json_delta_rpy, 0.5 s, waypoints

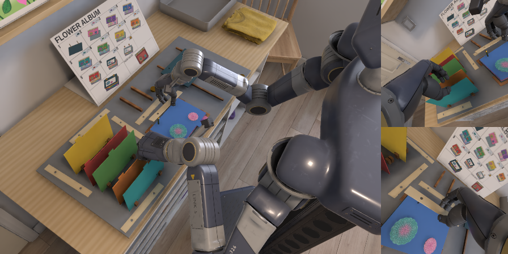R 541 -20 98, -17 1 -99, 99 0 -17, 18, tips 15 28 125, 24 60 126, 6 61 125, -10 42 57, -22 41 52. L 419 234 195, 17 1 -99, -99 1 -17, 17, tips 15 -31 124, 24 -63 125, 6 -62 125, -10 -40 66, -22 -39 59. Base. Camera 161 547 941, 24 -51 -83, -85 -53 7

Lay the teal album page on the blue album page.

{"right": {"position": {"x": 0.1, "y": -0.2, "z": -0.1}, "grip": 0.03, "thumb": {"thumb_x": 1.7, "thumb_y": 11.1, "thumb_z": -2.3}, "index": {"index_x": -1.0, "index_y": -5.0, "index_z": -1.5}, "middle": {"middle_x": -0.5, "middle_y": -3.8, "middle_z": -1.3}, "ring": {"ring_x": -0.3, "ring_y": -0.6, "ring_z": 0.5}, "little": {"little_x": 0.7, "little_y": -0.9, "little_z": 0.8}}, "left": {"position": {"x": 4.0, "y": 40.9, "z": -6.5}, "rotation": {"roll": -0.5, "pitch": 9.4, "yaw": -0.1}, "thumb": {"thumb_x": -0.1, "thumb_y": 0.7, "thumb_z": 0.0}, "index": {"index_x": 0.0, "index_y": 0.0, "index_z": -0.2}, "middle": {"middle_x": 0.0, "middle_y": 0.5, "middle_z": -0.1}, "ring": {"ring_x": -0.1, "ring_y": 0.0, "ring_z": -0.8}, "little": {"little_x": 0.4, "little_y": -0.5, "little_z": -0.3}}}
